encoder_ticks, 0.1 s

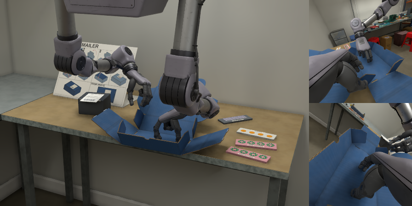R joints -18 -1 87 -142 70 80, 247 -59 818, 1 0 -100, 8 100 0, 64, tips 15 7 125, 24 87 125, 5 87 125, -11 40 66, -27 38 59. L joints 6 7 75 -131 103 97, 325 114 913, -39 -8 -92, 0 100 -8, 34, tips 15 -23 124, 23 -71 125, 5 -71 125, -11 -40 66, -27 -38 59. Torso joints 627. Base. Camera -984 -604 1415, 85 42 -32, 44 -90 1
1838,2032,3043,437,2849,2960,64,15,7,125,24,87,125,5,87,125,-11,40,66,-27,38,59,2116,2128,2902,557,3218,3149,34,15,-23,124,23,-71,125,5,-71,125,-11,-40,66,-27,-38,59,627,0,0,2048

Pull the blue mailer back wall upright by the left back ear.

1839,2037,3024,451,2839,2946,66,15,5,125,24,87,125,5,85,125,-11,40,66,-27,38,59,2104,2125,2882,550,3195,3127,34,15,-22,124,23,-71,125,5,-72,125,-11,-40,66,-27,-38,60,627,0,0,2048
